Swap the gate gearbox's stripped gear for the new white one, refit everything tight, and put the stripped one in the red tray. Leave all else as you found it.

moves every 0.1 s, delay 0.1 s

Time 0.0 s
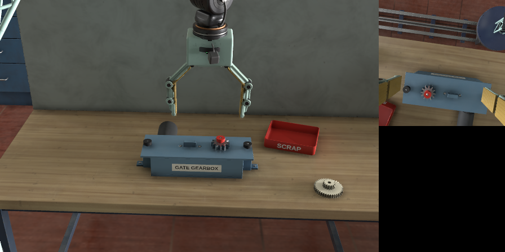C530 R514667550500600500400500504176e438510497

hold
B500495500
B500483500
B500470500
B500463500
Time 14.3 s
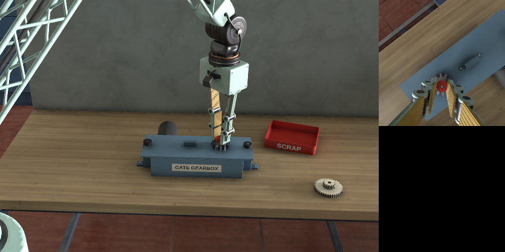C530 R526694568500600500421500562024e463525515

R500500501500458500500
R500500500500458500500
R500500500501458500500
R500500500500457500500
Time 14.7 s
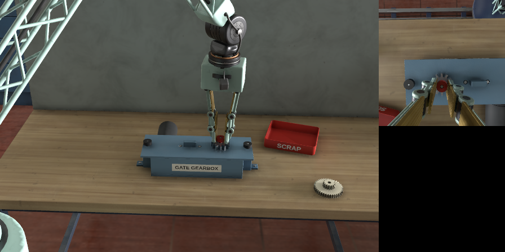C530 R526694568500600500400500496024e462525515

R500500500500457500500
R500500501500458500500
R500500500500458500500
R500500501500457500500
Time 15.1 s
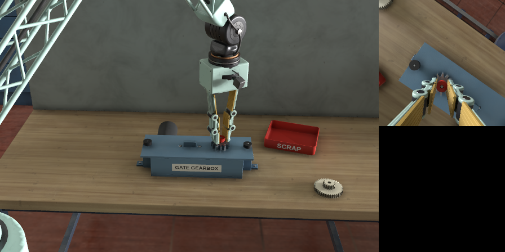C530 R526694568500600500417500445024e462525515

R500500500500458500500
R500500500500458500500
R500500500500458500500
R500500500500457500500
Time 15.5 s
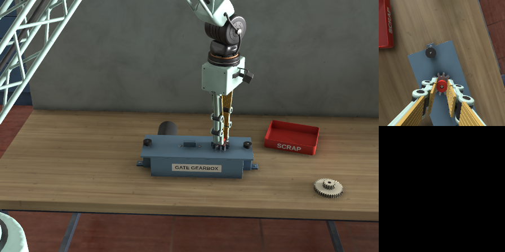C530 R526694568500600500464500407024e462524515

R500500500500457500500
R500500500500457500500
R500500500500459500500
R500500500500466500500
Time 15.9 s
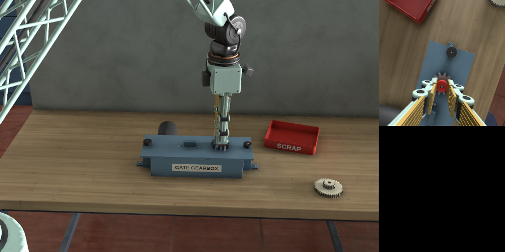C530 R526694568500600500526500403024e462524515

R500500500500474500510
R500500500500485500509
hold
hold
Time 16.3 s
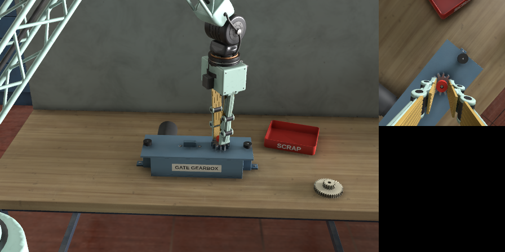C530 R526694568500600500549500413034e462524515

hold
hold
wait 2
R500500500500510500500
R500500500500521500500
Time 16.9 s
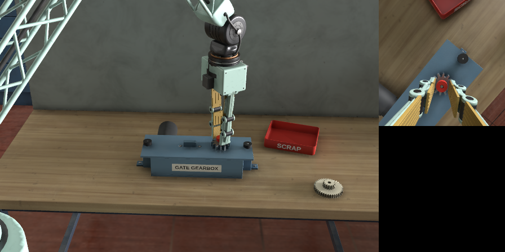C530 R526694568500600500544500410033e462524515

R500500500500532500500
R500500500500538500500
R500500500500541500500
R500500500500542500500
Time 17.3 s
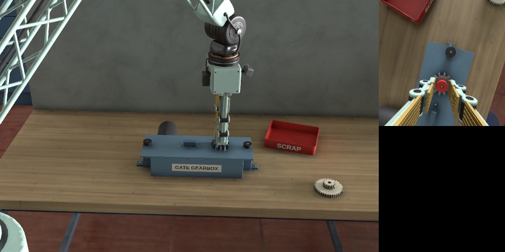C530 R526694568500600500493500400033e462524515

R500500500500543500500
R500500500500543500500
R500500500500542500500
R500500500500542500500
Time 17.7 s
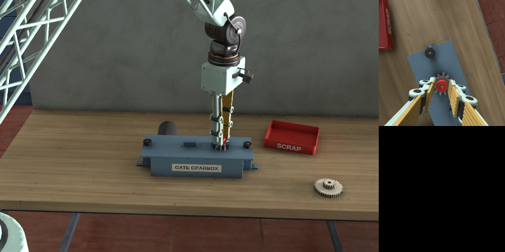C530 R526694568500600500430500428033e462524515

R500500500500542500500
R500500500500542500500
R500500500500542500500
R500500500500542500500
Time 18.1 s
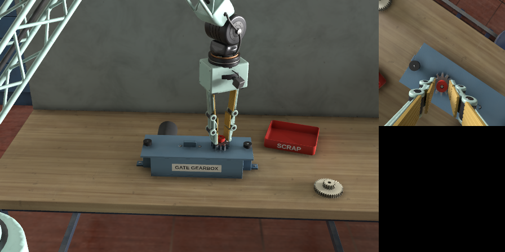C530 R526694568500600500403500475033e462524515

R500500500500542500500
R500500500500542500500
R500500500500542500500
R500500500500542500500
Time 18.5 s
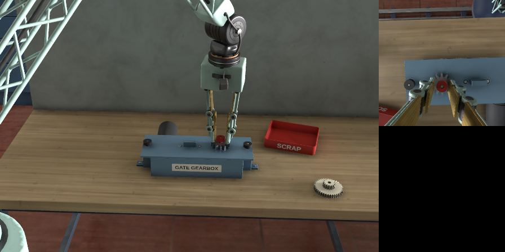C530 R526694568500600500407500536033e462524515

R500500501500542500500
R500500501500542500500
R500500500500542500500
R500500499500542500500
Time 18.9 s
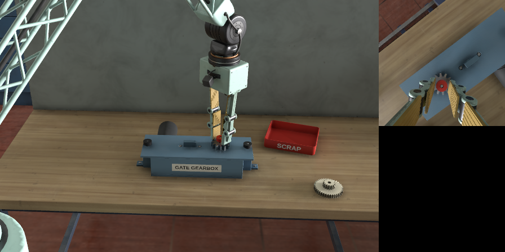C530 R526694568500600500451500587033e462525515

R500500500500542500500
R500500500500542500500
R500500500500542500500
R500500500501542500500
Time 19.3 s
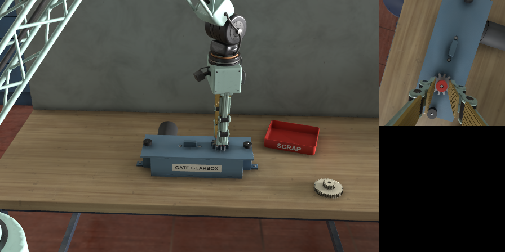C530 R526694568500600500503500600033e462525515

R500500500501542500500
R500500500500542500500
R500500500500542500500
R500500500500542500500
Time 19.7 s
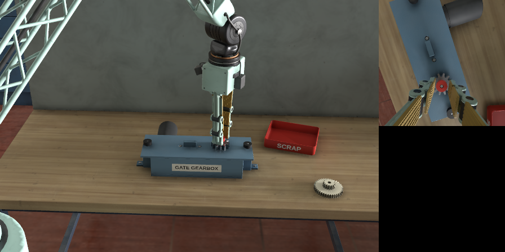C530 R526694568500600500561500579033e462524515

R500500500500542500500
R500500500500542500500
R500500500500542500500
R500500500500542500500
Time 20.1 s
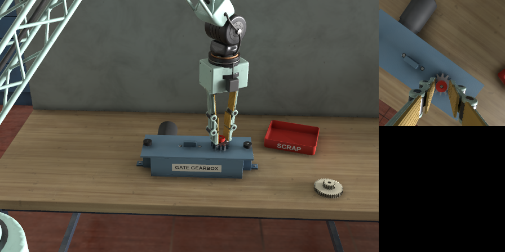C530 R526694568500600500596500529033e462524515

R500500500500542500500
R500500500500542500500
R500499500500542500500
R500500500500540500500
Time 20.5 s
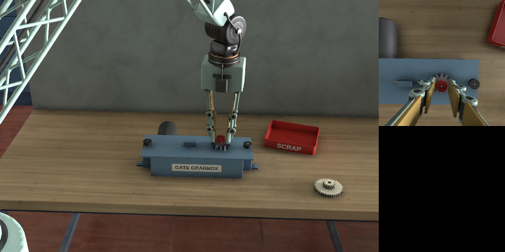C530 R526693568500600500595500468033e462524515

R500500500500533500500
R500500500500523500500
R500500500500511500500
R500500500500503500500
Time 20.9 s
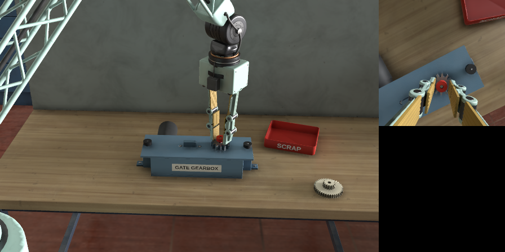C530 R526693568500600500577500437033e462524515

hold
R500500500500500500485
hold
hold
hold
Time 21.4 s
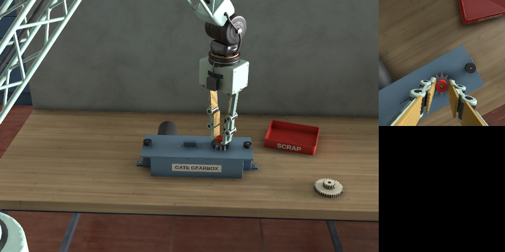C530 R526693568500600500577500437027e462524515

hold
hold
R500500500500496500490
R500500500500487500500
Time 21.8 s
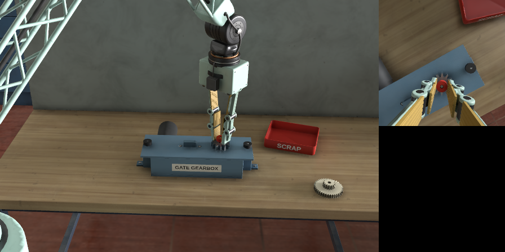C530 R526693568500600500578500437026e462524515

R500500500500476500500
R500500500500466500500
R500500500500460500500
R500500500500459500500
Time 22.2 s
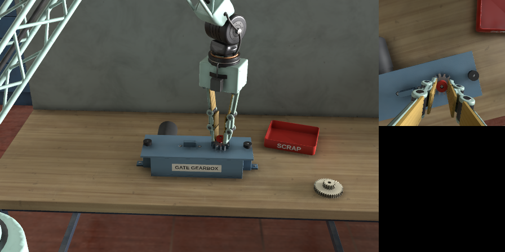C530 R526693568500600500596500472026e462524515

R500500500500458500500
R500500500500458500500
R500500500500458500500
R500500500500458500500
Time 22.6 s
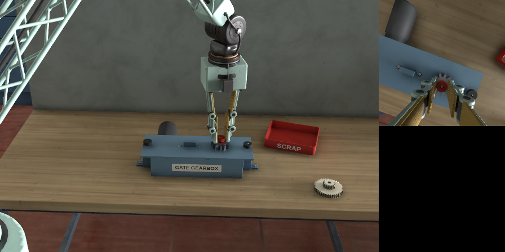C530 R526693568500600500595500532026e462524515

R501500500500457500500
R501500500500458500500
R501500500500458500500
R500500500500458500500
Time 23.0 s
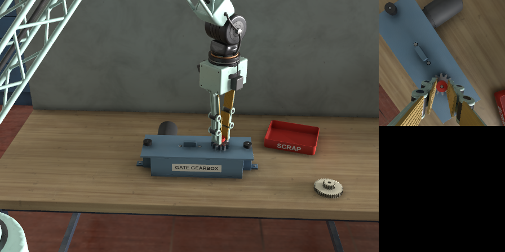C530 R526693568500600500558500581026e462524515

R501500500500458500500
R501500500500458500500
R501500500500458500500
R501500500500457499500
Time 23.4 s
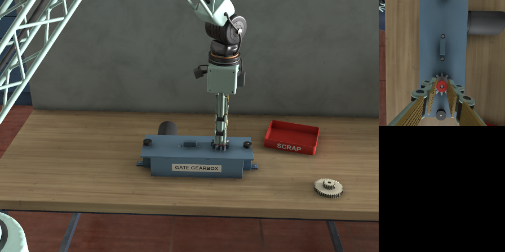C530 R526693568500600500500500600026e462524515

R501500500500457499500
R501500501500458500500
R501500501500458500500
R501500501500458500500
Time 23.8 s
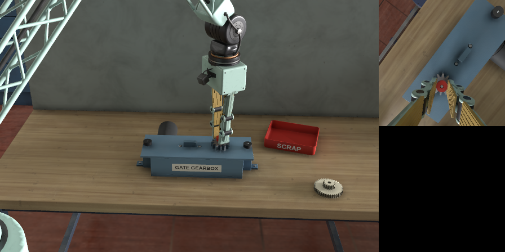C530 R526693568499600500442500581026e463525515

R501500500500458499500
R501500501500458500500
R500500501501458500500
R500500501501458500500
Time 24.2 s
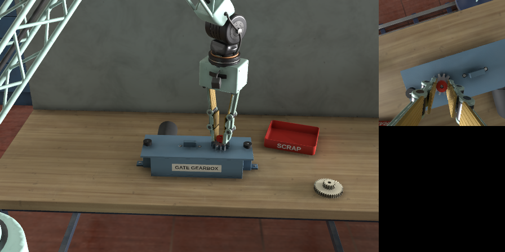C530 R526693568499600499405500532026e462525515

R500500501501458500500
R501500501500458500500
R500500501500458499500
R500500501500458500500
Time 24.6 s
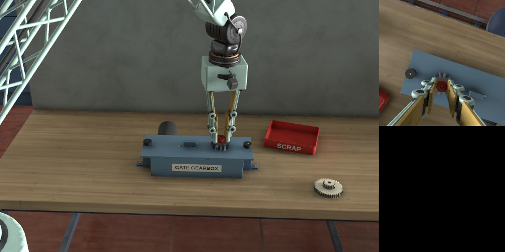C530 R526693568500600500404500471026e462524515

R500500501500457500500
R500500501500457500500
R500500501500458500500
R500500501500458500500
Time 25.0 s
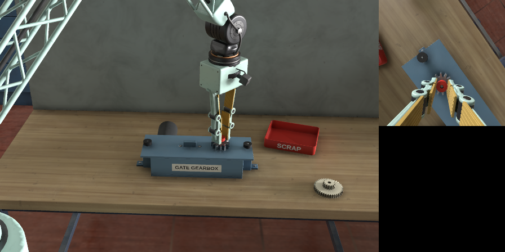C530 R526693568500600499439499421026e462524515

R500500500500458500500
R500500500500458500500
R500500500500458500500
R500500500500458500500
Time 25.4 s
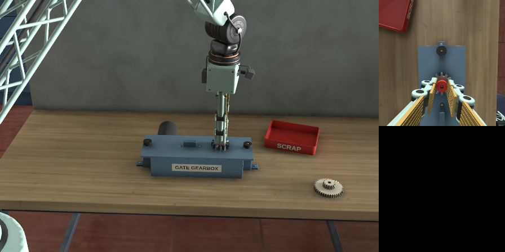C530 R526693568500600500496500400026e462524515

R500500500500462500500
R500500500500469500510
R500500500500480500507
hold
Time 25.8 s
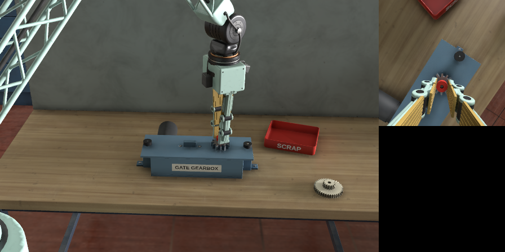C530 R526693568500600500547500412026e462524515

hold
hold
hold
R500500500500510500500
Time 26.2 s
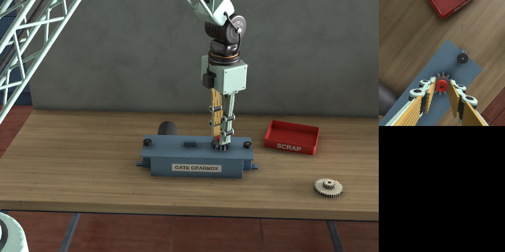C530 R526693568500600500547500412033e462524515

R500500500500520500500
R500500500500531500500
R500500500500538500500
R500500500500541500500
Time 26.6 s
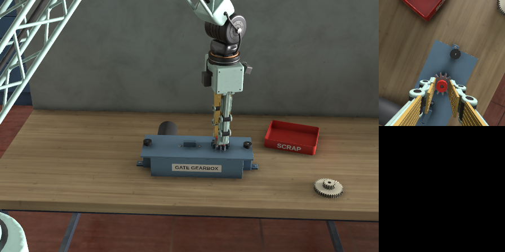C530 R526693568500600500509500400033e462524515

R500500500500541500500
R500500500500541500500
R500500500500541500500
R500500500500541500500
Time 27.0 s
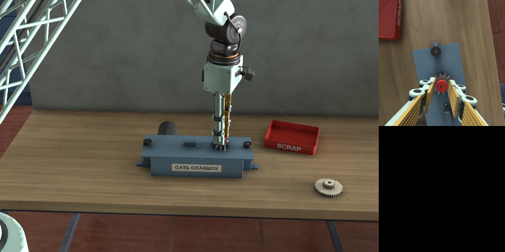C530 R526693568500600500444500417033e462524515

R500500500500541500500
R500500500500541500500
R500500500500541500500
R500500500500541500500
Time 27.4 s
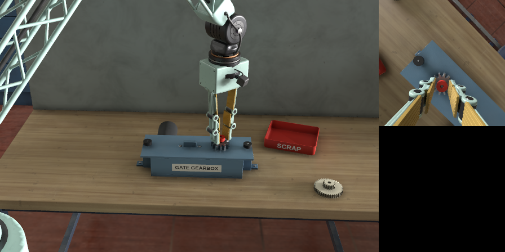C530 R526693568500600500410500456033e462524515

R500500500500541500500
R500500500500541500500
R500500500500542500500
R500500500500542500500
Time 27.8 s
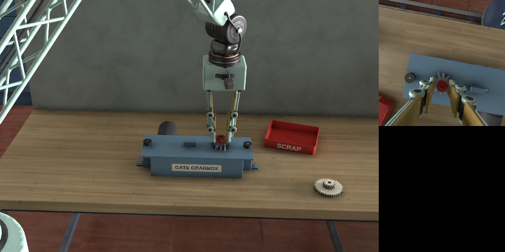C530 R526693568500600500401500516033e462524515

R500500500500541500500
R500500500500541500500
R500500500500541500500
R500500500500541500500
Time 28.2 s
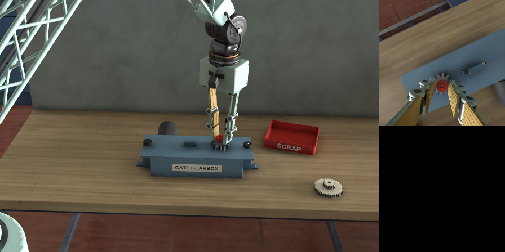C530 R526693568500600500428500569033e462524515

R500500500500541500500
R500500500500541500500
R500500500500541500500
R500500500500541500500
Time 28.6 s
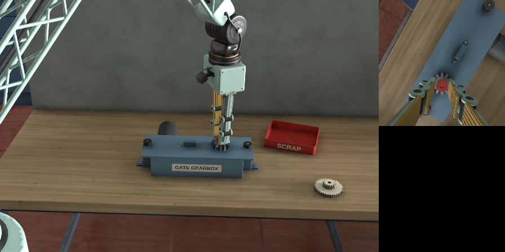C530 R526693568500600500480500598033e462524515

R500500500500541500500
R500500500500541500500
R500500500500541500500
R500500501500541500500
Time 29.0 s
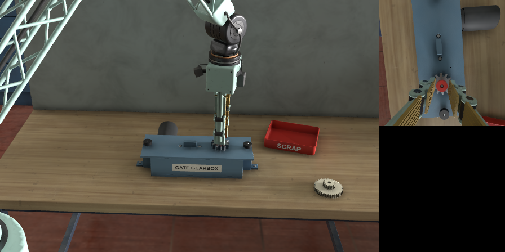C530 R526693568500600500540500592033e462524515

R500500500500541500500
R500501500500541500500
R500500500500541500500
R500500500500542500500
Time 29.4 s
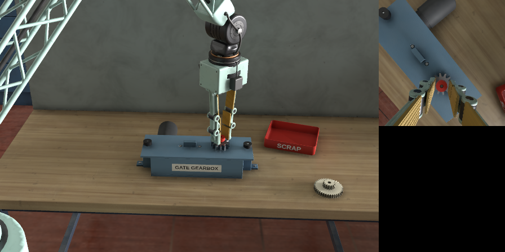C530 R526693568500600500589500546033e462524515

R500500500500542500500
R500500500500541500500
R500500500500541500500
R500500500500541500500
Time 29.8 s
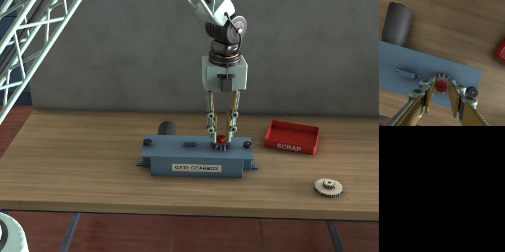C530 R526693568500600500600500495033e462524515

R500500500500538500500
R500500500500532500500
R500500500500523500500
R500500500500511500500
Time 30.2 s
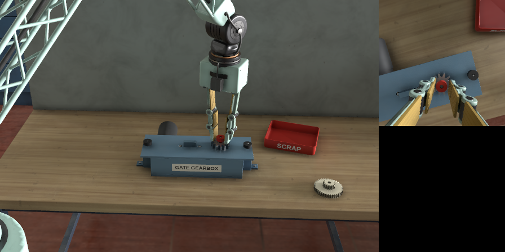C530 R526693568500600500586500450033e462524515

hold
hold
R500500500500500500490
hold
hold
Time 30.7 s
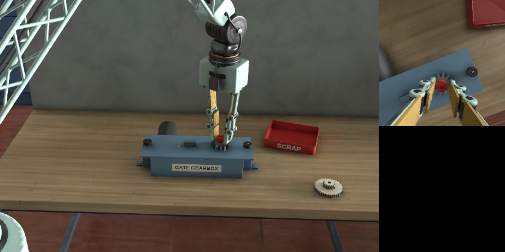C530 R526693568500600500585500447028e462524515

hold
R500500500500496499500
R500500500500487499500
R500500500500477500496
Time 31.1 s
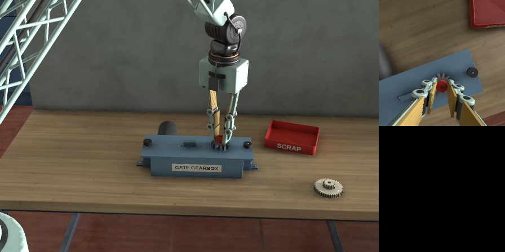C530 R526693568500600500589500454025e462524515

R500500500500467500500
R500500500500461500500
R500500500500459500500
R500500500500459500500
